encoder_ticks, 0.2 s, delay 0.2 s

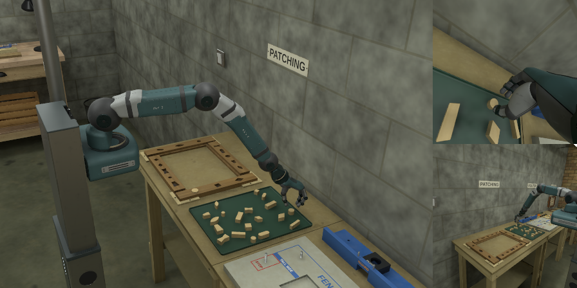R joints 21 75 70 -2 0, 707 -227 57, 0 0 -100, 94 -35 0, 31, tips 15 24 124, 21 70 126, 4 70 125. Torso joints 862. Base. Camera -255 -1377 1073, 42 78 -46, 88 -47 0
2282,2907,2840,2023,2048,31,15,24,124,21,70,126,4,70,125,862,0,0,2048

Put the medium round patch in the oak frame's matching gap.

2281,2952,2803,2014,2047,30,15,24,124,21,69,126,4,70,125,862,0,0,2048
